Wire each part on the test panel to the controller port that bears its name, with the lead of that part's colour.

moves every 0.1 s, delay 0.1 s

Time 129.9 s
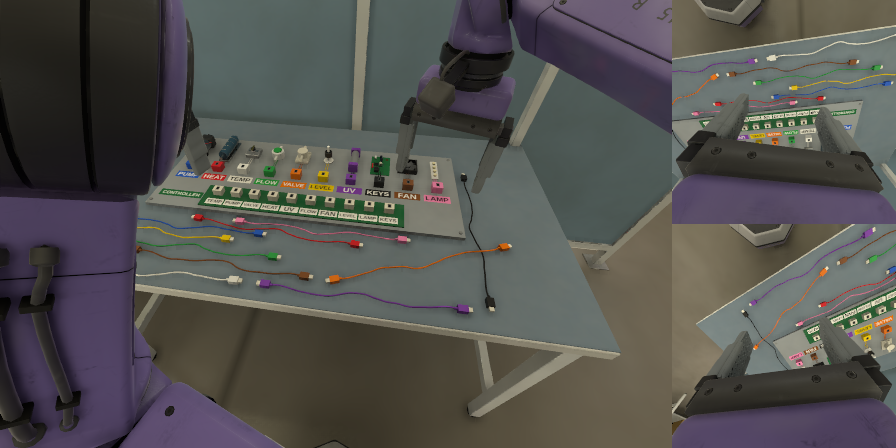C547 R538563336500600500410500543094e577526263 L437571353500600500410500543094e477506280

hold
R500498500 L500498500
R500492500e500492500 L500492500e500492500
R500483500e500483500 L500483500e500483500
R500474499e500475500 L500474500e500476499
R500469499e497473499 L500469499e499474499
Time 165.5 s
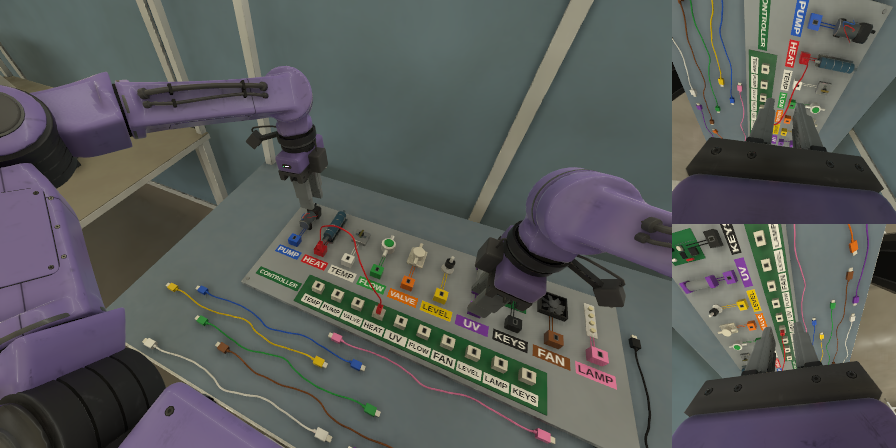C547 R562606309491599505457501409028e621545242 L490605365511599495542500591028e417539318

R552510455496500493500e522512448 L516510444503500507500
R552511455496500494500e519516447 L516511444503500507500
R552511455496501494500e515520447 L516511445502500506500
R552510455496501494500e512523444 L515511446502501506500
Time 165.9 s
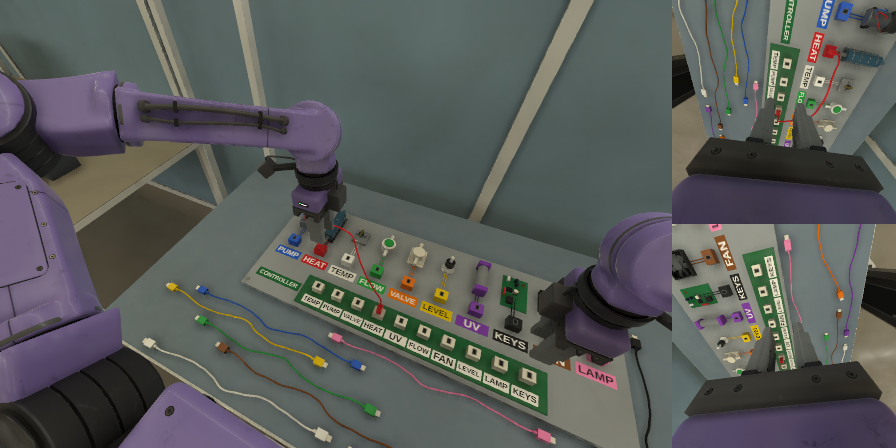C547 R580609293498600502457501410028e629549223 L496609345502600500542499591028e419533316

R550510456497500493500e507525445 L514511448502501506500
R544509461497500494500e503525452 L512510455502501505500
R535508468497500495500 L510508463501500504500
R522505481 L506505478
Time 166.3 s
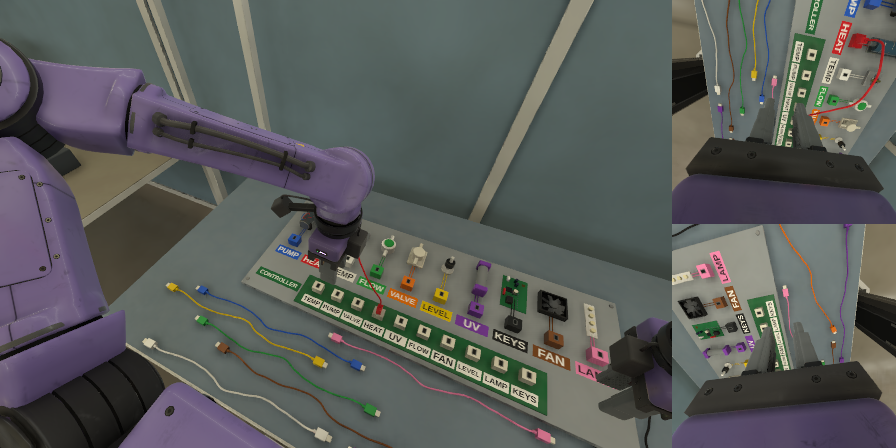C547 R598612278505600499457501410028e632558203 L502613327494600503543500590028e428526314

R510503492 L502502491500500501500
L500501499
hold
hold
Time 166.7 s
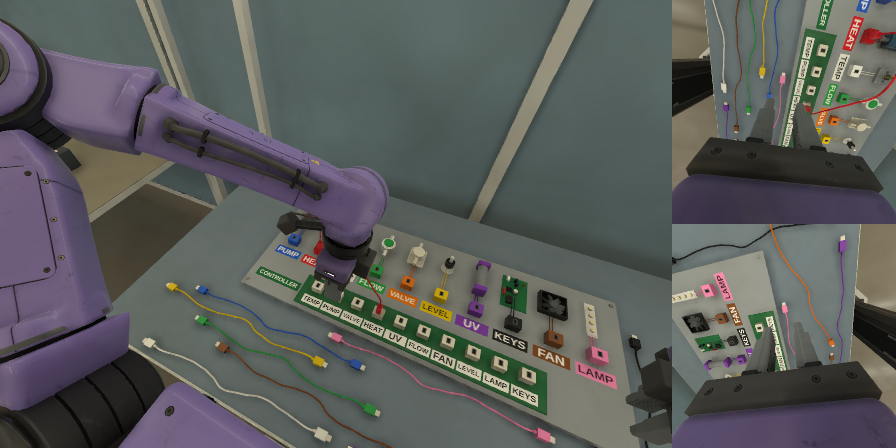C547 R604614273508600497457501410028e632561197 L503614321492600504543500590028e432524314

hold
hold
L500499500
L501499500
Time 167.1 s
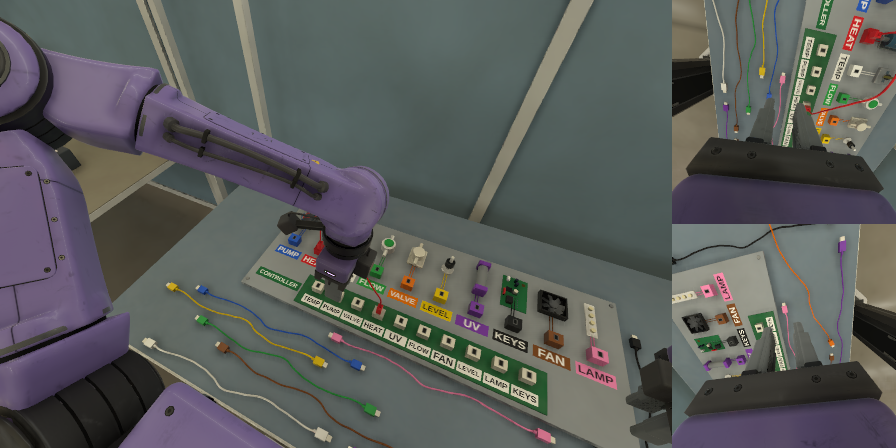C547 R604614273508600497457500410028e632561198 L503614321492600504543500590028e432524314

hold
hold
hold
hold
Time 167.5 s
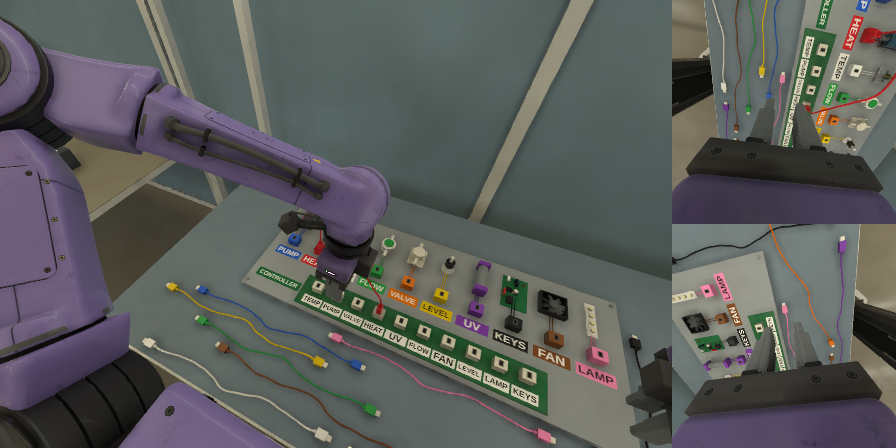C547 R604614273508600496457500410028e633561197 L504613321492600504543500590028e432524314

hold
R499505500499500498508 L500508500502500505508
R499512501498500496500 L500515500505500510500
R499518501497500493500 L501523499507500515500
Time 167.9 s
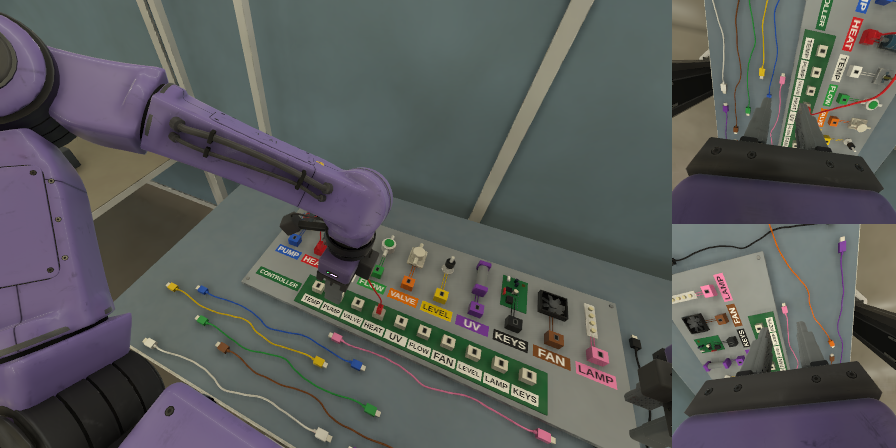C547 R604615273509599496457500410036e633561198 L504615321489599505543500590036e434523314

R500521502496500492500 L501526499509500517500
R499524502496499491500 L501528499509500518500
R498526502496499491500 L500529500509500518500
R498528502496500491500 L500530500509500518500
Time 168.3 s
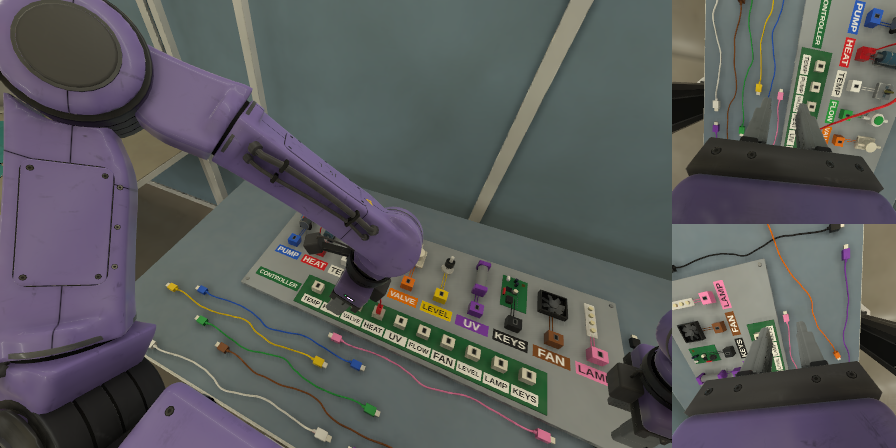C547 R603623273520598491457500410036e633559204 L504624321467593515543501590036e453520314

R498528502496500491500e500499529 L501531499509500519500e566516493
R499529502496500491500e499501530 L501532499510500519500e565523492
R498530502496500491500e498502532 L502534499510500518500
R499529502496500492500e497504531 L501537499509500518500
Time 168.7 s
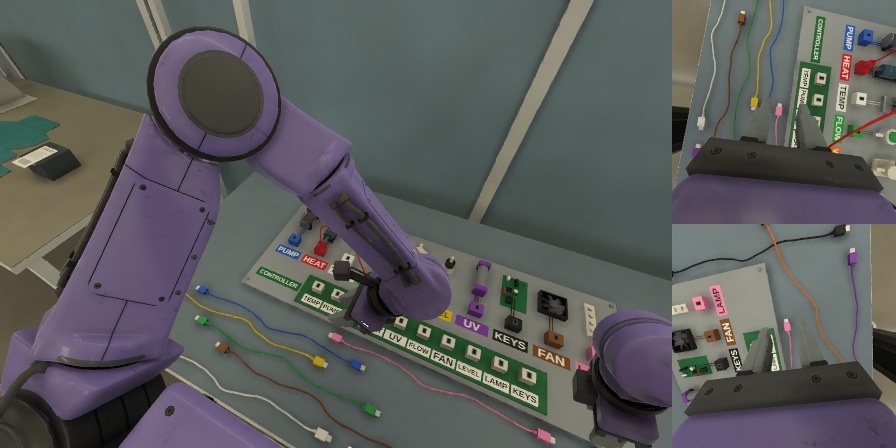C547 R603633274531594486457500410036e633558215 L504636320446581524542501591036e477526312

R498527501497499493500 L500539500509500518500e554546491
R499525501497499494500 L500540499509500518500e545556497
R499522501498500495500 L501540499509500517500e535562501
R499519501498500496500 L501536499508500515500e525559502
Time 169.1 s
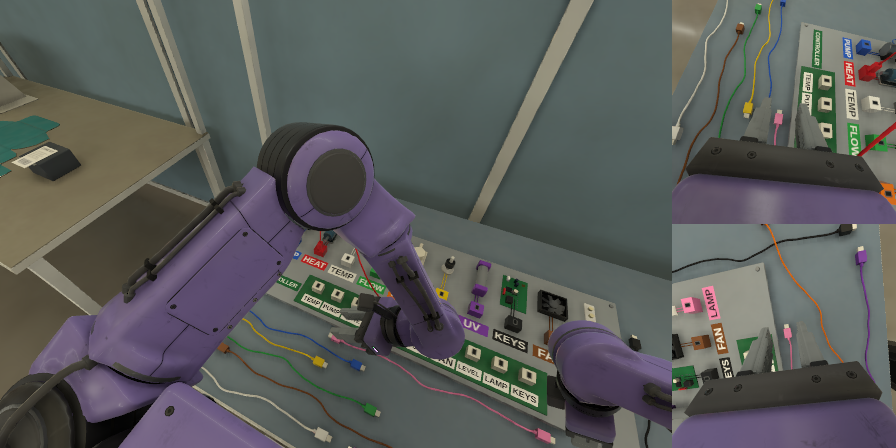C547 R602643275539590482458500409036e631560225 L504650320429563532542501591036e498542309

R499515500499500496500 L501529499506500512500e518551500
R499509500 L500517499504501507500e509531500
Le503513500
R500500500500500500500
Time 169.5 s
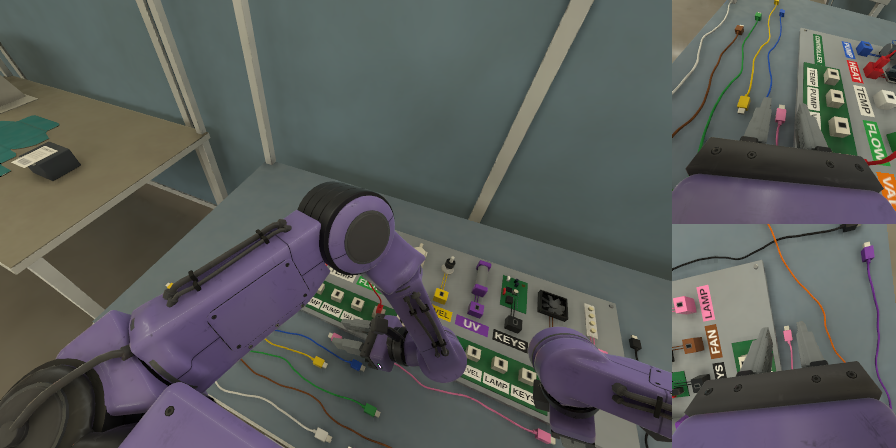C547 R602648275543588481458501409036e630561231 L505660320421550536542500591036e505560309

L500500500
hold
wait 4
L499500500
hold
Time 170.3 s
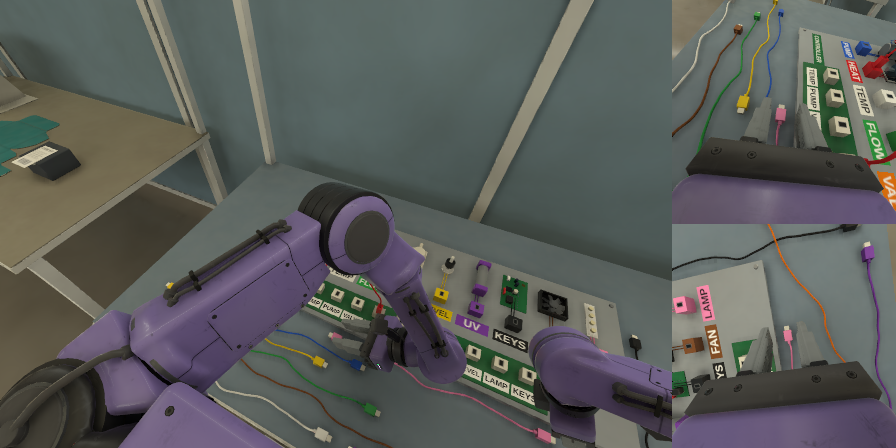C547 R602648275543588481458501409036e630561231 L505659320421550537542500591036e505560309

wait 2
L496508501500500500490e496509507
L493515502499501500500e492515512
L492518502e492521513
L494516502e493518510
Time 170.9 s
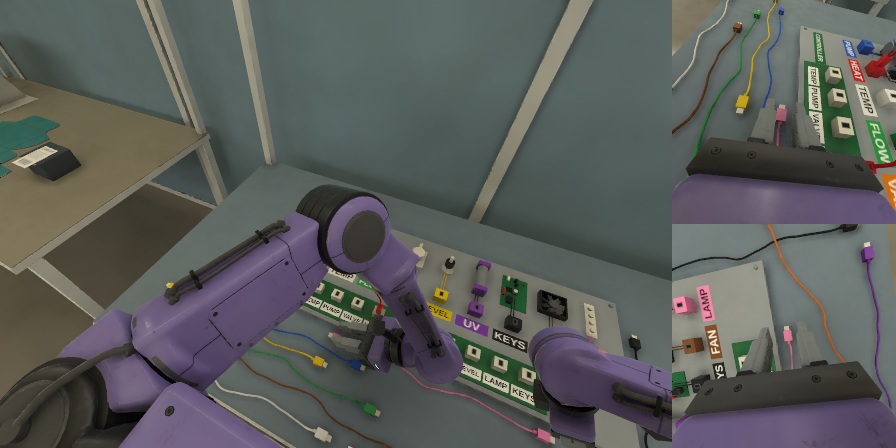C547 R602648275543588481458501409036e630561231 L503662320421550537542500591026e504563311

L497512501500501500500e495515507
L499508500e495511506
L500504500e496506504
hold
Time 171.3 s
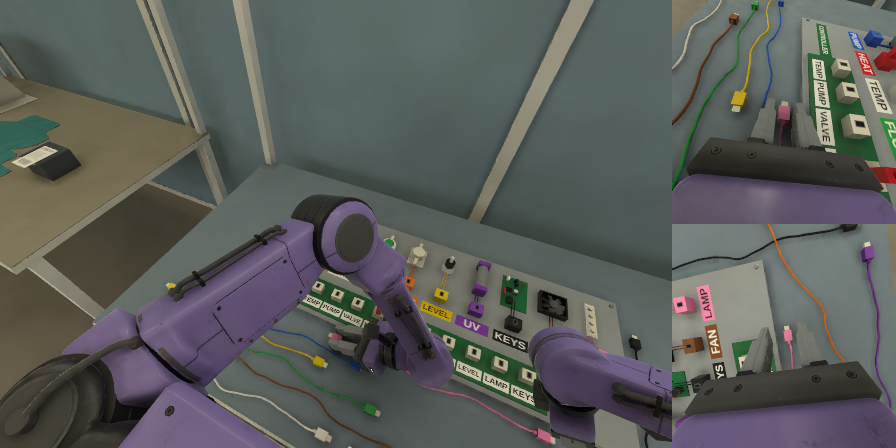C547 R602648275543588481458501409036e630561231 L502667321422550537543501590026e502569314

hold
L499502500500500500474
hold
hold
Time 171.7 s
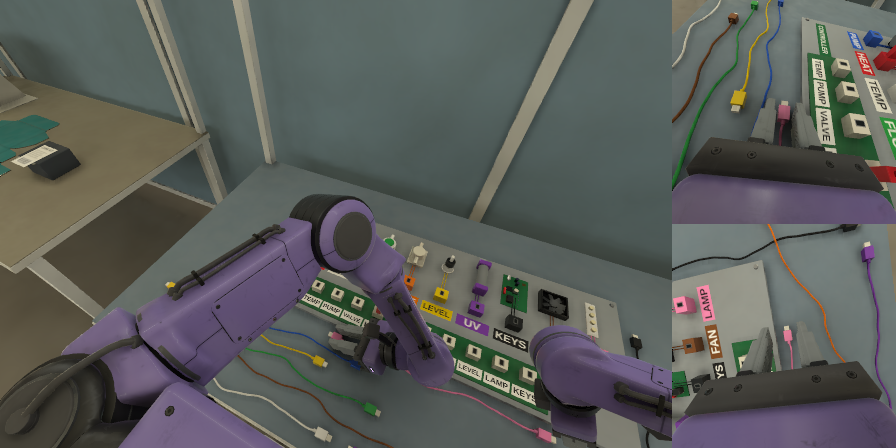C547 R602647275543588481458501409036e630561231 L502666321422550538544500590019e501569315

hold
hold
hold
L502495498496500494500
R499501500499500499500 L504488497494500489500
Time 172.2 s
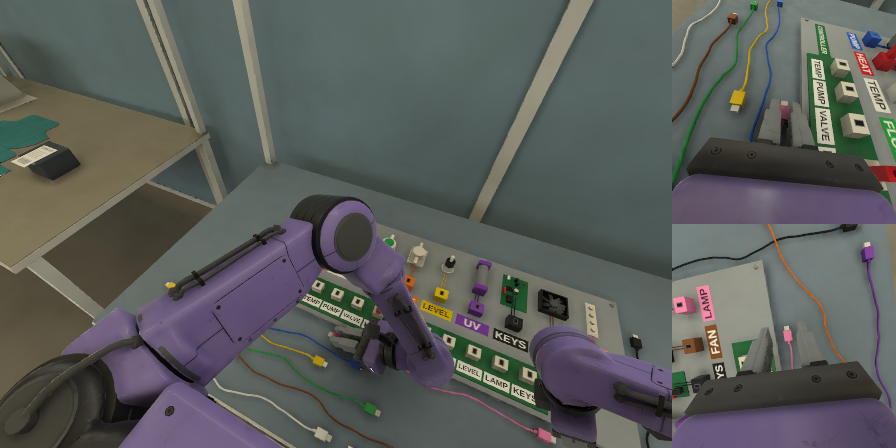C547 R602647275543588481458501409036e630561231 L502666321422549538544500590015e501569315

R498503501497500495500 L507480497492500483500
R497507501495500491500 L508478496491500481500e464467523
R497511501493500486500 L509479497490500480500e458471524
R496514501492500483500 L508482497489499480500e456477522
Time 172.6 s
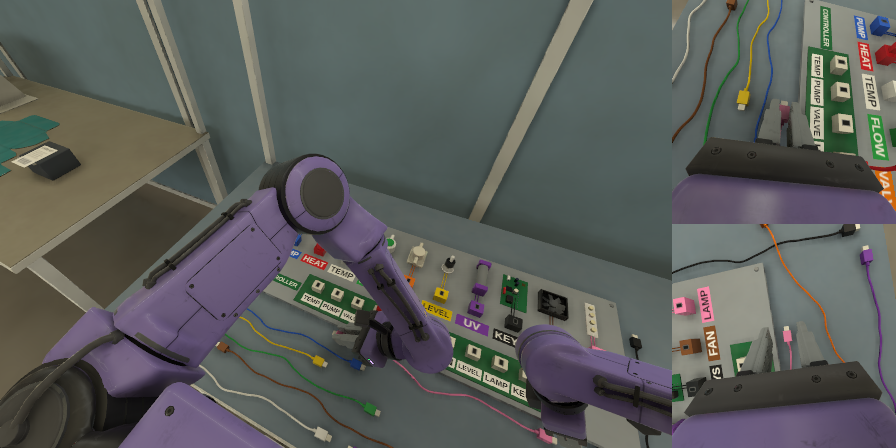C547 R602649275549584477458500409036e628561236 L505660320434568532544500590015e493559321

R496515502491500482500 L507485498489499480500e453483520
R496515502491500482500 L506487497489500480500e450488519
R496514502491500482500 L505488497490500480500e449493517
R496514502491500482500 L505489497490500480500
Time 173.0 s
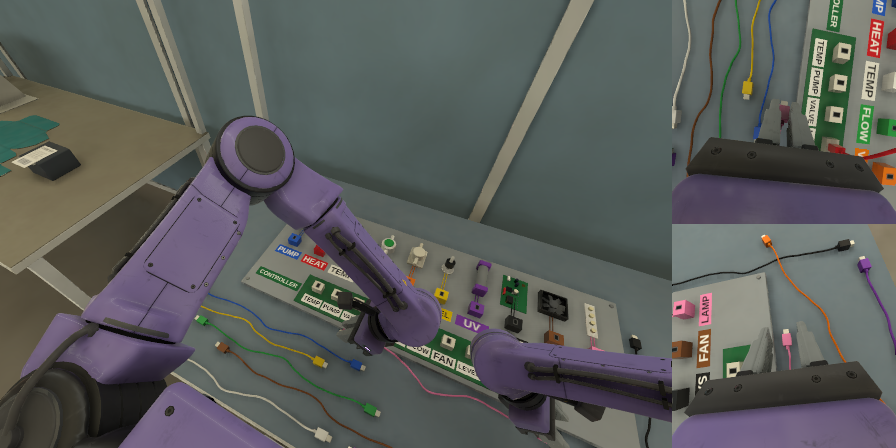C547 R601655275566568468458499409036e618562254 L507655319454586522544501590015e476552328

R496512502493500485500 L505491498490500480500
R497510502494499488500 L505491498490500480500
R498505501497499493500 L505492497490500480500
L505491497490500480500e447512503
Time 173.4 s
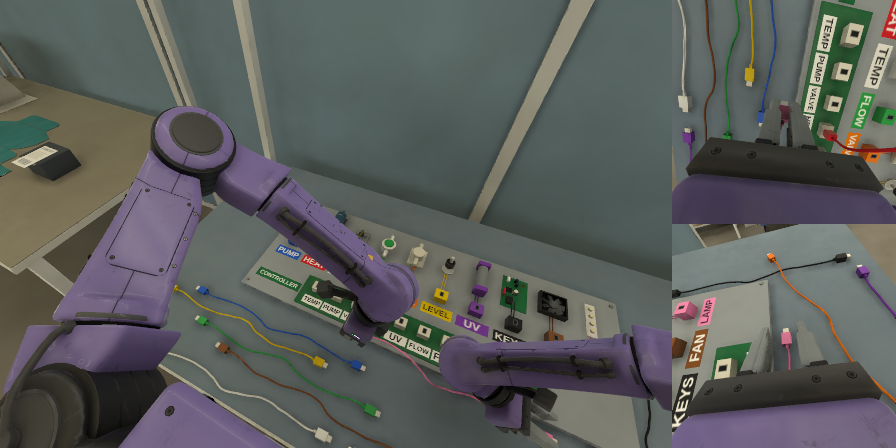C547 R599660276578551464458499409036e604566268 L509651318478597511544500590015e457552332

R500500499500500499500 L504493497491500483500e453514501
R500500500 L503494498493499486500
R500500500 L502497499496499492500
hold
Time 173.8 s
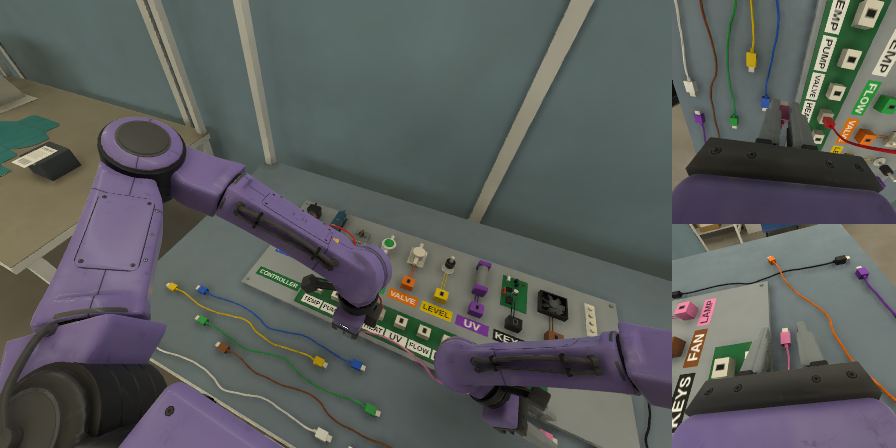C547 R599660276579550463458500409036e602567270 L511649317498600501543500590015e440556332

hold
hold
hold
hold
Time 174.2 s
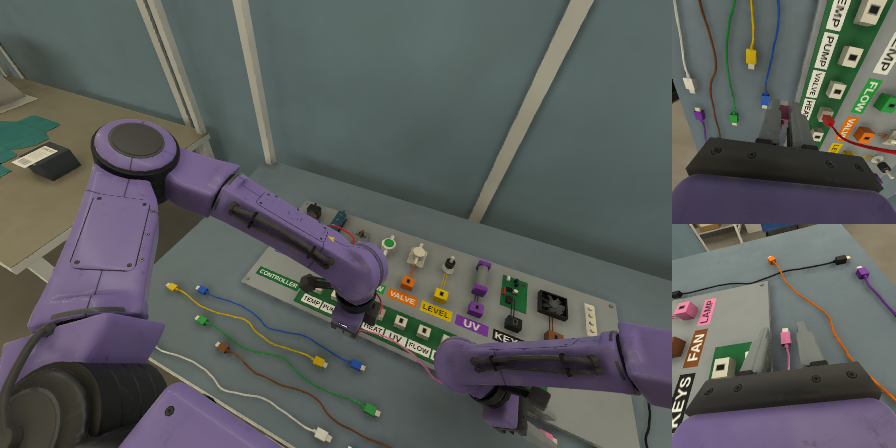C547 R599660276579550463458500409036e602567270 L511649317500600500543500590015e437556332

hold
R505508498500501500490
R509515497500502500500
R509518496e507516496
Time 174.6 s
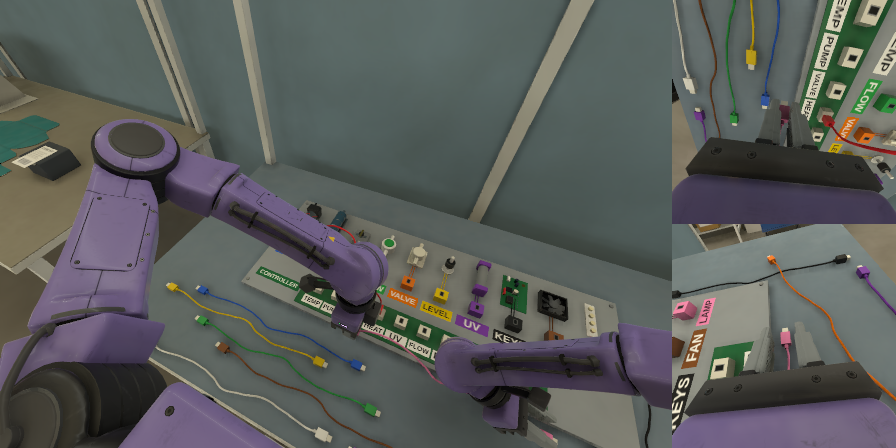C547 R600661276578550463457500410026e602568270 L511649317500600500543500590015e438556332

R506516497
R503512499
R501508499
R500504500
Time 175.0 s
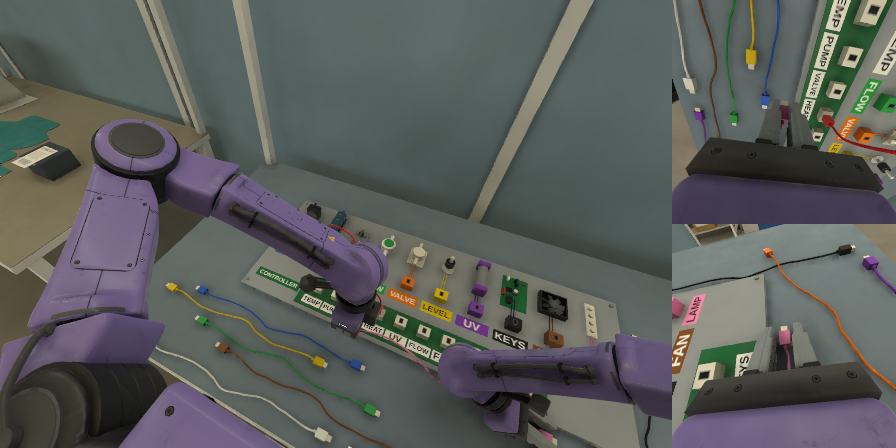C547 R602667275578550462456500410026e603573269 L511649317500600500543500590015e437556332

hold
hold
R500502500500500501474
hold
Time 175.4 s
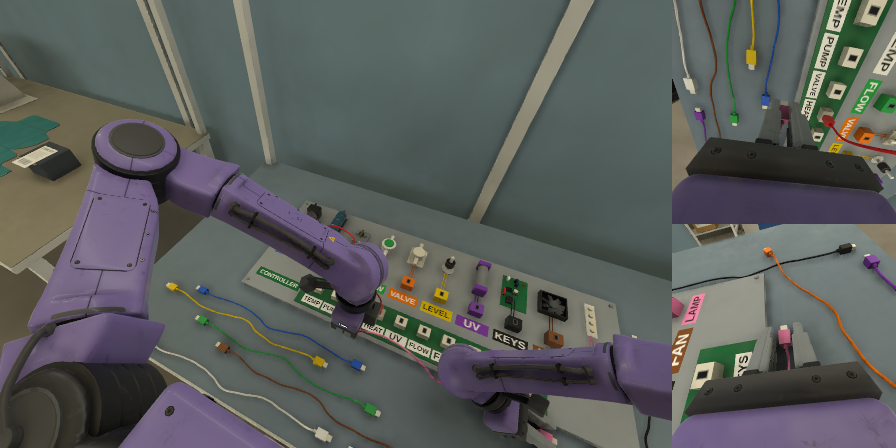C547 R602667275578549462456500410026e603574269 L511649317500600500543500590015e438556332

hold
hold
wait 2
R497493500503501506500 L500487500
R494484502506501512500 L501474500
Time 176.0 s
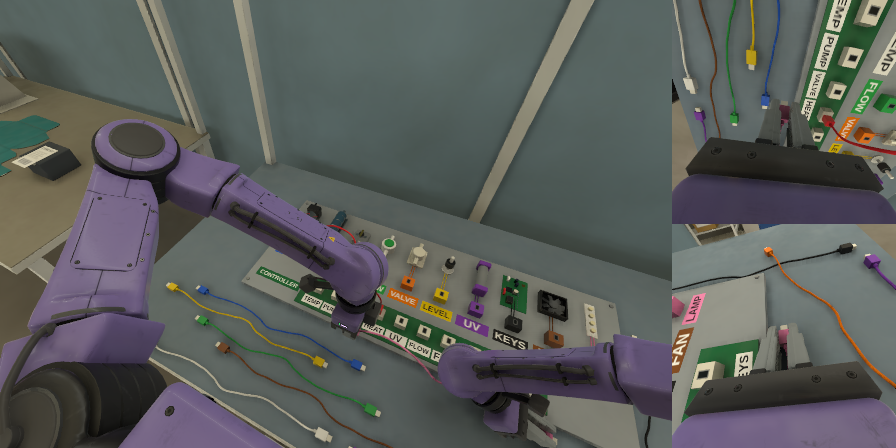C547 R602667275578550462456500410015e604573269 L511649317500600500543500590015e438556332

R492473504509500517500 L502461499499500499500e489482493
R490469505510500519500e535473463 L505455497e491482493
R491467505510500520500e535477457 L515455495499498497500
R493467507510500520500e534481452 L525459492498497495500
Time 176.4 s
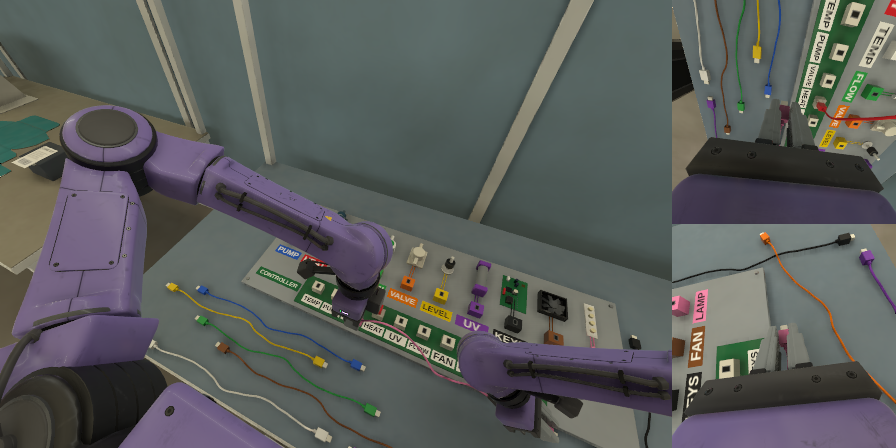C547 R599658277565569468456500410015e613565260 L512635317501600499543500590015e434551330

R499467509509499520500e533486447 L535465490497495492500
R505466512509498521500 L541468488497495491500
R512466515509497521500 L544472487497494490500
R517466517508497521500 L546475487497494489500
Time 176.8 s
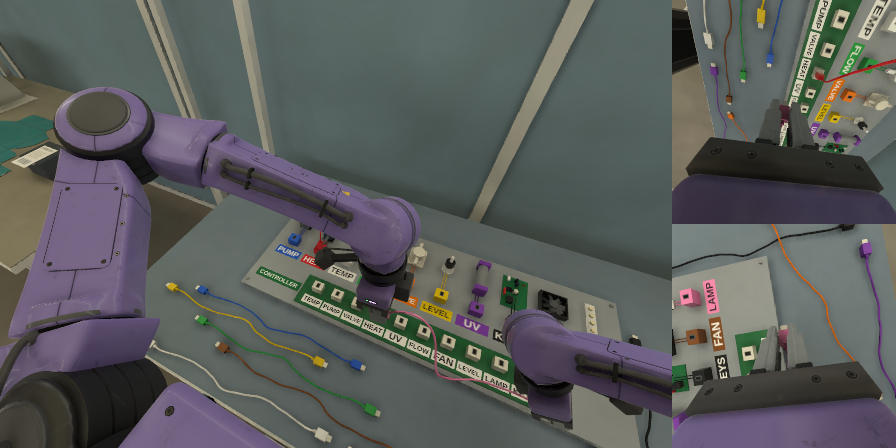C547 R599645280545587478458499409015e625559242 L525622313510599497538499593015e438545329

R522466519508496521500 L547477486496494489500
R526465522507496521500 L547478486496494489500e524496500
R531465524507495521500 L548480486496494489500e526498500
R534464525507494521500 L549482486496493488500e526500500
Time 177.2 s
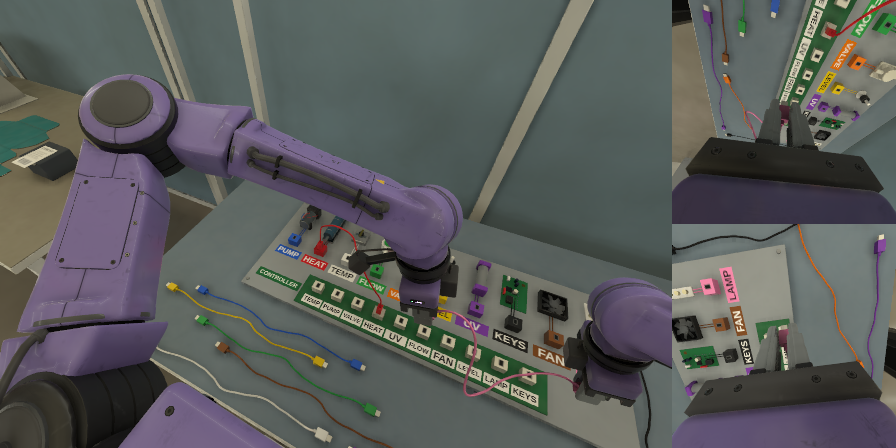C547 R607633287521597488463497407015e632559223 L542613308523597494530499595015e447541329

R538465526507494521500 L550486486497493488500e528499498
R540465527507494520500 L550490485497493488500e530501497
R542467528507493520500 L551496485497494489500e532503497
R542469529507493520500 L550503486497494489500e534506496
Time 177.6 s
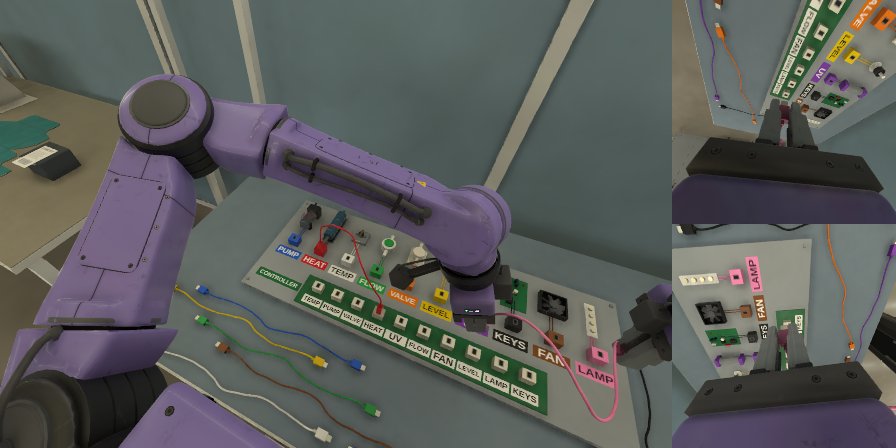C547 R621620297495600497470495405015e633561216 L560608303537593493522499598015e458541328

R542474530507493521500 L545515487497495490500e535510496
R542481531507494520500 L539527489498496492500e532514497
R541494530507494519500 L529536493498498495500e527519499
R539507529507495517500 L520541496499499497500e523522500
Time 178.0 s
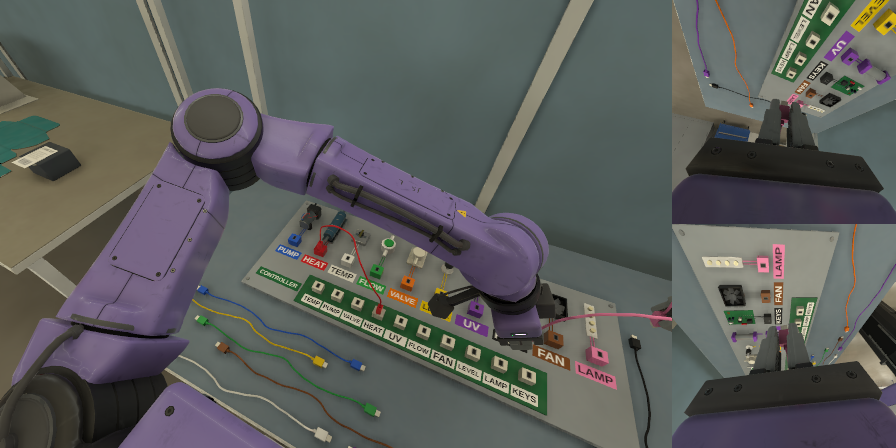C547 R636611308469595503480496402015e632561224 L576614299547588492516500599015e471544327

R532527524505496513500 L515544499500501498500
R523545519504498509500 L514547501500503499500
R514559511502502505500 L514548505500506499500
R508564504501506503500 L513548509500510499500e511542504
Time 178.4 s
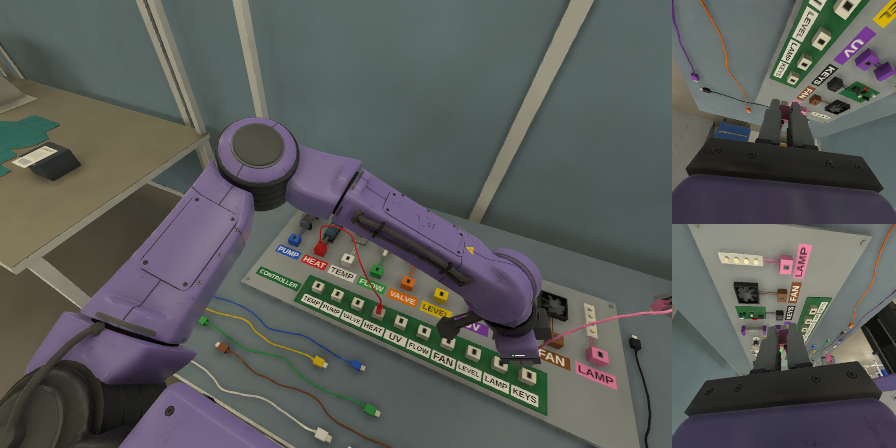C547 R646621316453588507485500401015e627567241 L582630298549587491518501598015e479552326

R502562494501512502500 L511544514500513499500e506547505
R496557486500516501500e515520462 L509538516500515499500e505546504
R493546481500518500500 L507530516501514500500e504537500
R492535481500517500500 L506523513501512500500
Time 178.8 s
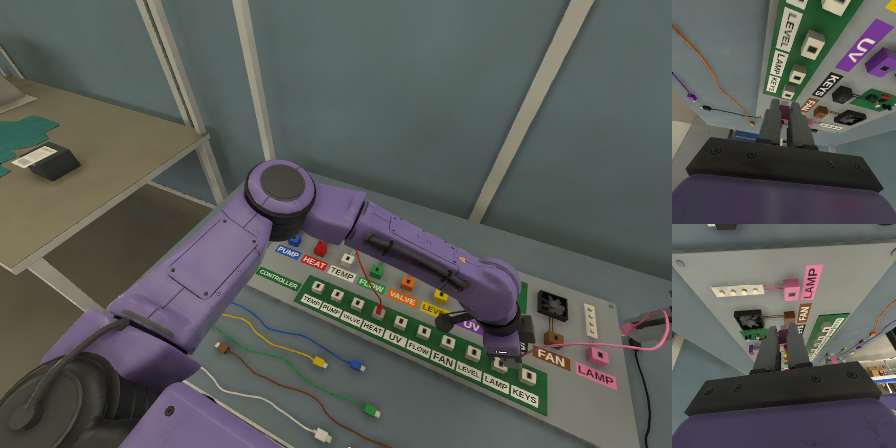C547 R647643314452586515470500405015e627577240 L586645303547586482534501594015e482568327

R493521486501512500500 L504515509501508500500
L501508505500504499500
L500502502
hold
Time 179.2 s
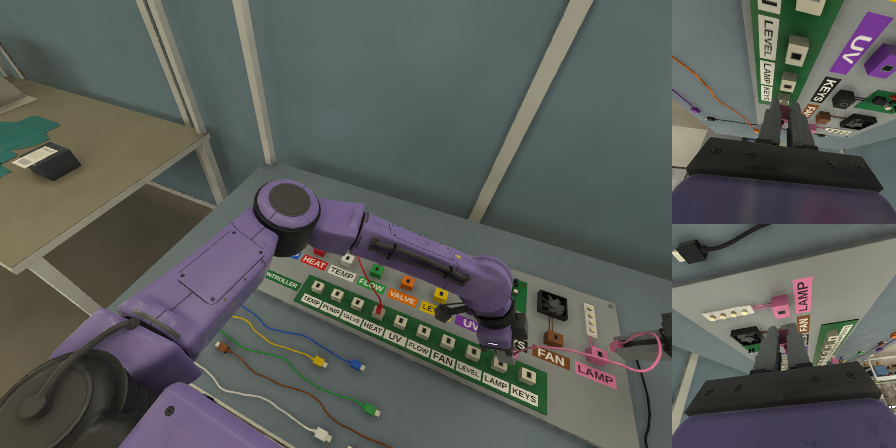C547 R645650310454586522458500409015e631579228 L588650306546586478542500591015e483576327

hold
hold
hold
hold
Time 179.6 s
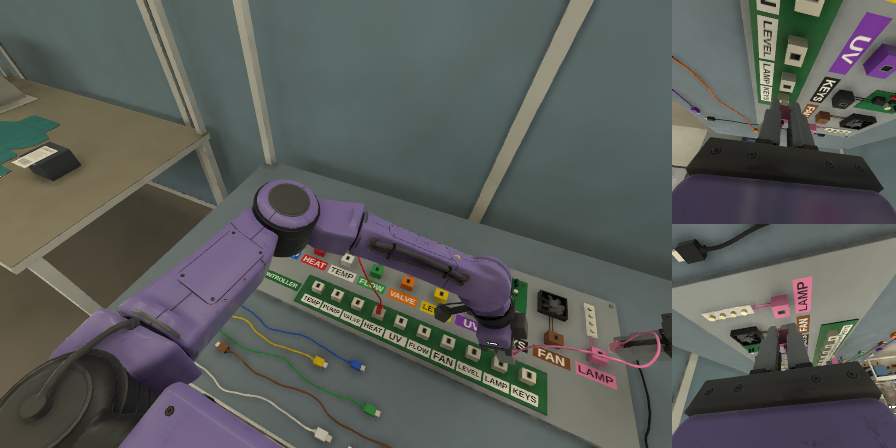C547 R645650310454586522458500409015e632579228 L588650306546586478542500591015e483576327

L499500500
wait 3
R500507500 L500507501
R500513501 L500513502
R500517501 L499517502
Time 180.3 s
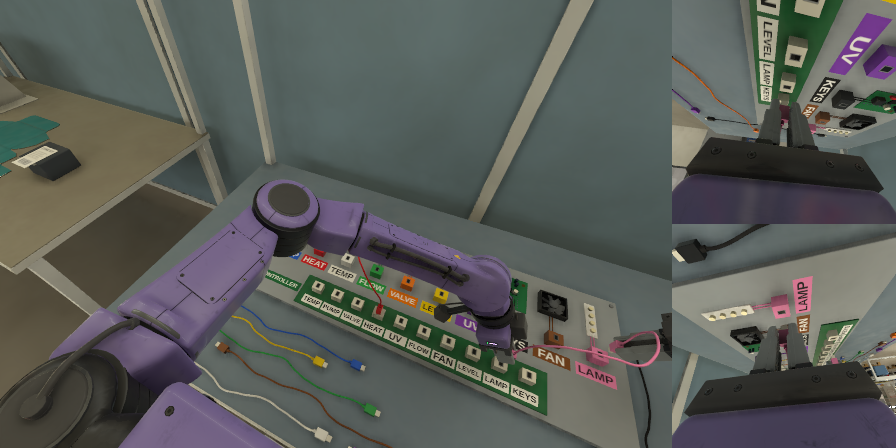C547 R645651310454586522458500409015e632579228 L588651306546586478542500591015e483577327

R500515501 L500514501
R500511500 L499512500
R500509500 L500510500
R500509500 L500509500
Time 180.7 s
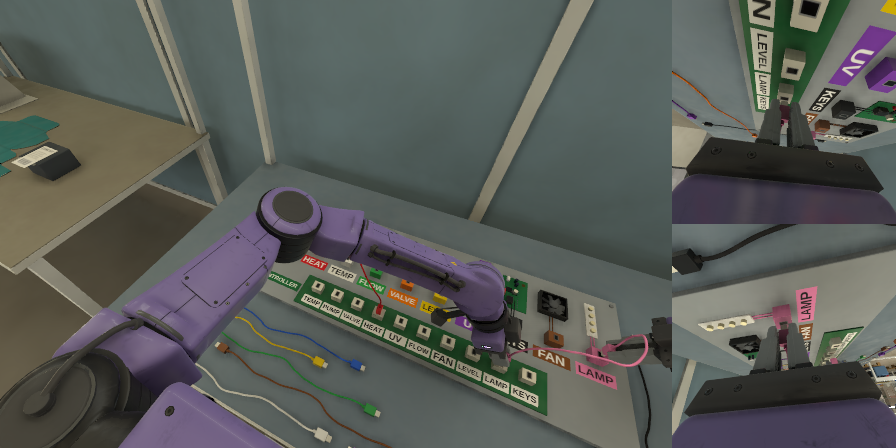C547 R645656310454586521458500409015e631581230 L587656307546586478542500591015e484579327

R500510500 L500509500
R500508499 L499508500
hold
hold
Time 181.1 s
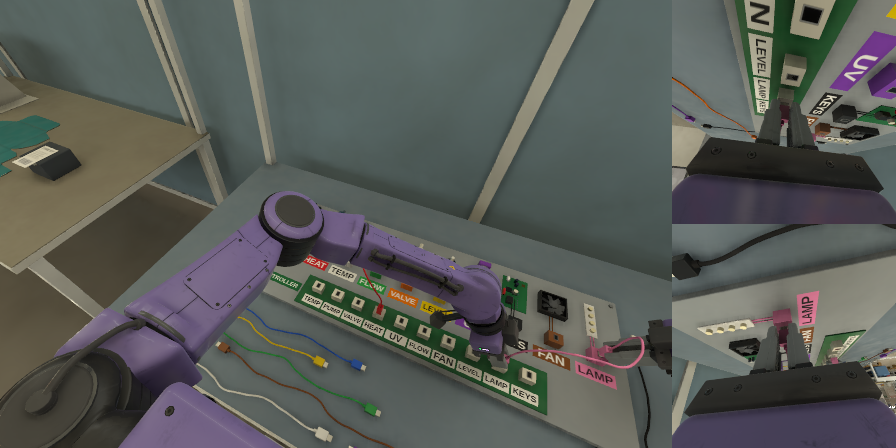C547 R646658311454586522458501409015e631583231 L588658307547586478542500591015e485581327

hold
R500510500 L500509501
R500514500 L500512501e501508498
R500516500 L500514501e503509497
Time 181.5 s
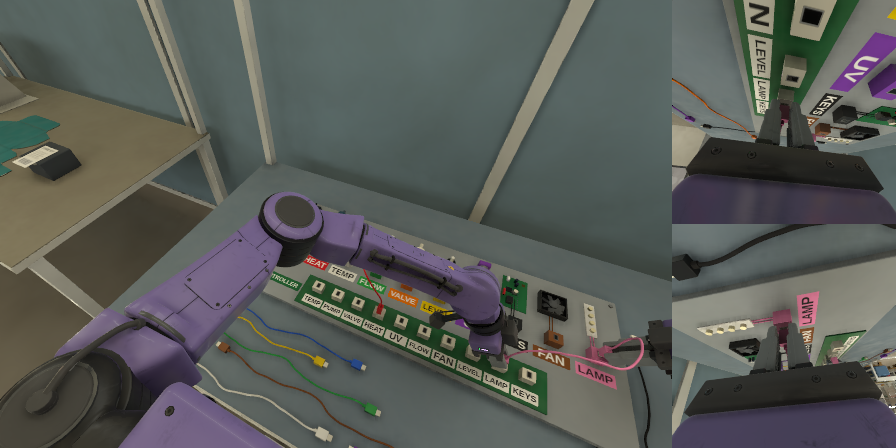C547 R646659311454586523457501409015e631583231 L588659307547586478542500591015e485581327

R500517500 L500515501e503508497
Le502505498
hold
hold
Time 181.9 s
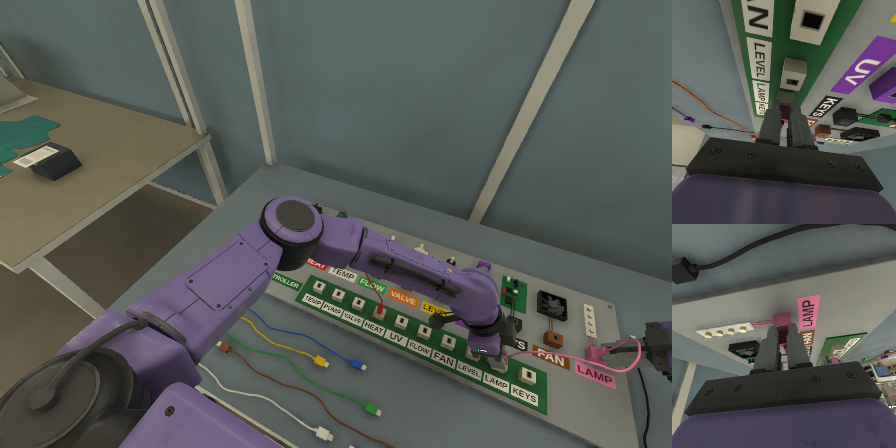C547 R646660311454586523457502410015e631584233 L589660308548585478542500591015e485583327

R501511500 L500511501
R501505500 L500505501
R500498500 L500499501
R500496500498500499500 L499497501
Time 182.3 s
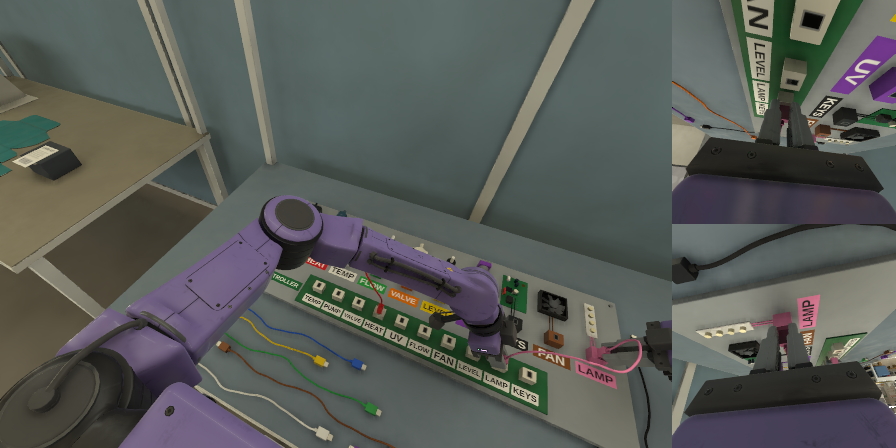C547 R646660311454586523458501409015e631584232 L588659307547585478542500591015e485583327

hold
L499497501
hold
hold
R500498500500500500513 L499498501500500500513
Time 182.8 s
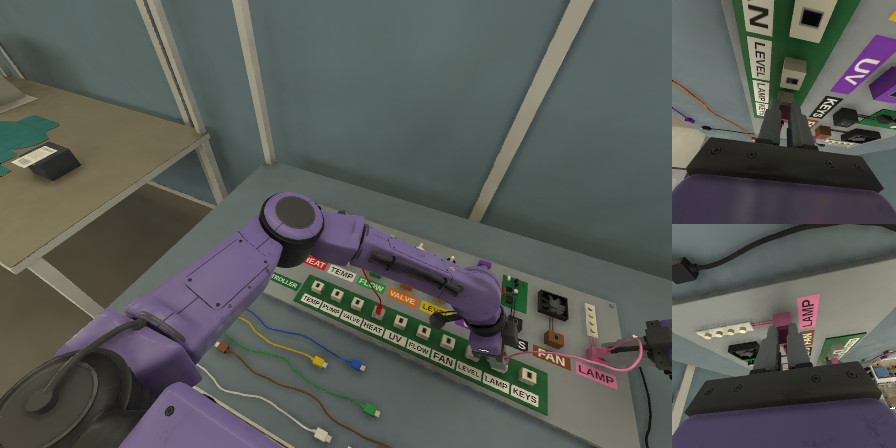C547 R645659310455587521458500409015e630582230 L587659306545586478542501591015e484581326

R502496499 L498497501
R507484496 L492484504
R513470493 L486470507e481480511
R517454492 L483453509e478472513
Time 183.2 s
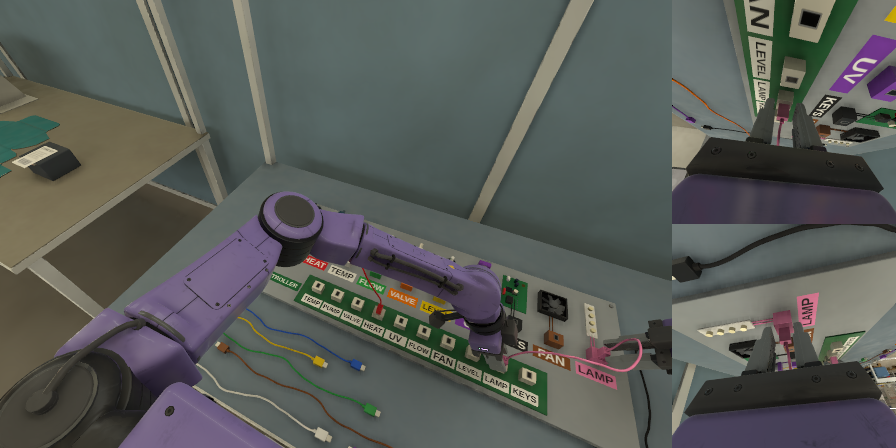C547 R646657310455587521458500409028e630582231 L587658307545586478542501591028e484580327

R516443492 L483443508501500501500
R511437494499500497500 L488437505502500503500e486461505
R506436496497500494500 L493436502503500507500e497459498
R502437499495500490500 L498435500504500510500e508458491
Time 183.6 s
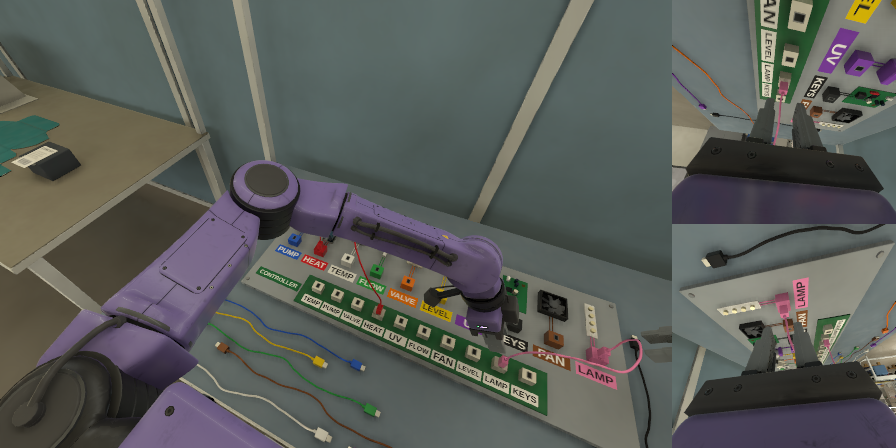C547 R652639308456587521458500409028e632574226 L581639310545587479542500591028e476568330

R497438500493500488500 L500436500506501513500e516458485
R487442498492501486500 L494439507508502515500e513461484
R474447494491504486500 L484445516509505515500
R460459490492507487500e500480480 L470456528509508514500
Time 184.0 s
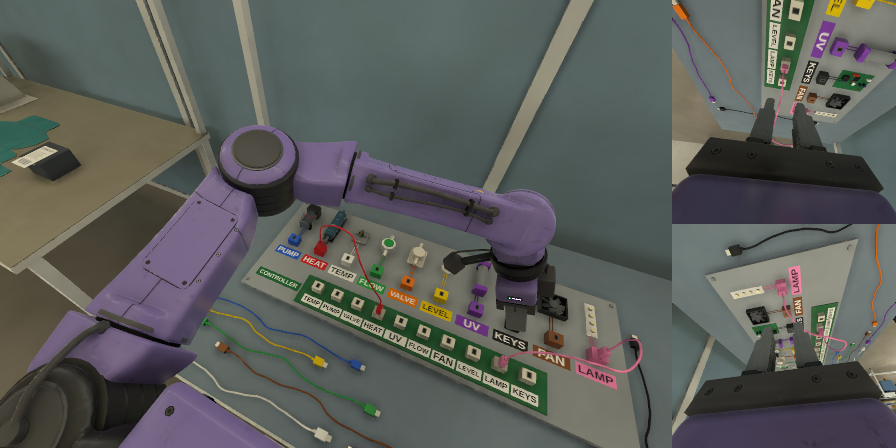C547 R651616307469594515457500410028e632563223 L580616311532594485543500590028e479554327

R449470486492509489500e500487478 L459469537508510512500
R442482483493510491500 L452481544506511510500
R439489482493511493500 L450489546505512508500
R438494481494512495500 L449494546505513507500e464499511
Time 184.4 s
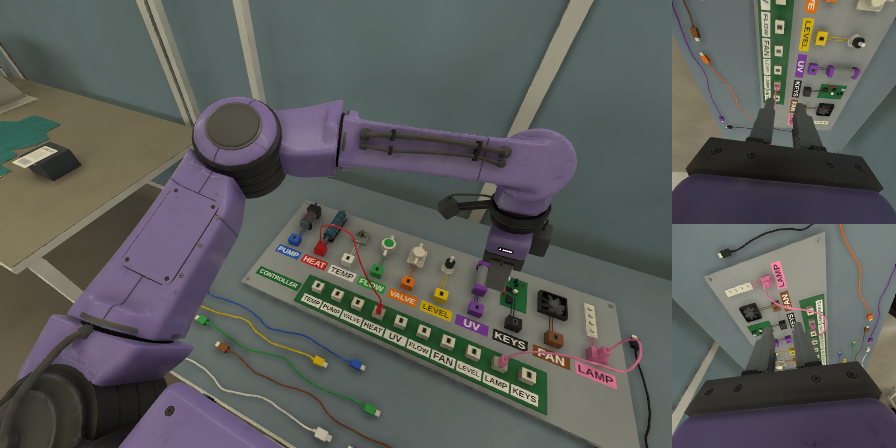C547 R635603302485599508448499415028e633557215 L567603323516598493552498585028e475546326

R438497480494512496500 L449497546505513506500e463503511
R437500480495512496500 L449500546505512506500e463506510
R436502480495512496500 L448502547505512505500e464507509
R436503480495512496500 L448503546504512505500e464507507
